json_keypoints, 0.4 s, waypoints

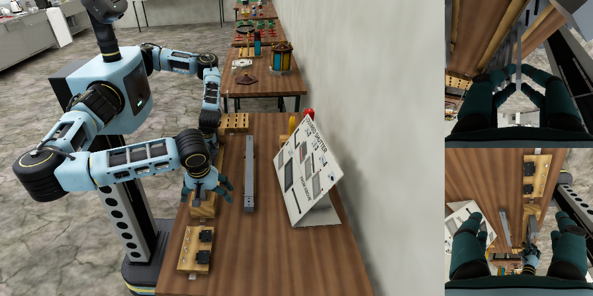R 398 -365 340, 0 31 -95, -100 1 0, 112, tips 19 -66 131, 19 66 131, -19 66 131, -19 -66 131. L 321 -4 220, -25 34 -91, -79 -61 -1, 3, tips 18 9 131, 19 -10 131, -19 -10 130, -19 9 130. Base. Camera 528 -900 892, -11 80 -59, 99 8 -8
{"right": {"points": [397.6, -402.1, 454.0, 463.9, -365.4, 340.0, 332.2, -363.7, 340.1], "thumb": [18.6, -65.9, 131.1], "index": [18.6, 65.7, 131.2], "middle": [-18.6, 65.7, 131.2], "ring": [-18.6, -65.7, 131.2]}, "left": {"points": [351.2, -44.8, 328.3, 311.7, -11.0, 219.6, 329.8, 3.0, 219.8], "thumb": [18.5, 9.2, 130.9], "index": [18.6, -9.9, 130.7], "middle": [-18.6, -10.0, 130.3], "ring": [-18.6, 8.9, 130.4]}, "base": [0.0, 0.0, 0.000]}

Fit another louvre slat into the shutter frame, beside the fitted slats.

{"right": {"points": [397.6, -401.9, 454.0, 463.8, -365.4, 340.0, 332.1, -363.7, 340.1]}, "left": {"points": [354.6, -50.3, 326.4, 309.3, -18.3, 218.8, 335.4, 1.8, 218.8], "thumb": [18.5, 15.1, 131.0], "index": [18.6, -15.9, 131.1], "middle": [-18.6, -16.0, 130.6], "ring": [-18.6, 14.9, 130.8]}, "base": [-0.1, 0.0, 0.000]}
